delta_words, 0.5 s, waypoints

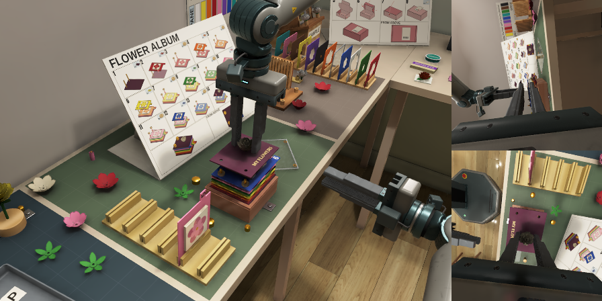R 55 495 701, -1 100 0, -85 0 53, 37. L 234 552 660, -78 0 63, 0 100 0, 16. Base. Camera 631, 1 59 81, 100 -2 0

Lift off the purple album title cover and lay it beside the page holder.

R left 130 up 4 near 25 tipaway 0 close 4 L right 0 B500500500
